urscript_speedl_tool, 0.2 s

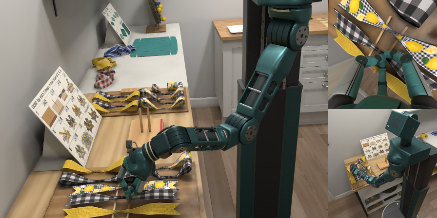R -162 728 959, -42 91 1, 91 42 -1, 0, tips 0 1 147, 11 7 153, -9 5 154. Base. Camera 1633, -3 42 90, 100 7 0

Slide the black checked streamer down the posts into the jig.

speedl(in_tool([0.003, -0.045, -0.094, 0.00, 0.01, 0.02]), a=5)
rq_move(225)
set_thumb([0.000, 0.000, 0.000])
set_index([0.000, 0.000, 0.000])
set_middle([0.000, 0.000, 0.000])
set_base([0.000, 0.000, 0.00])
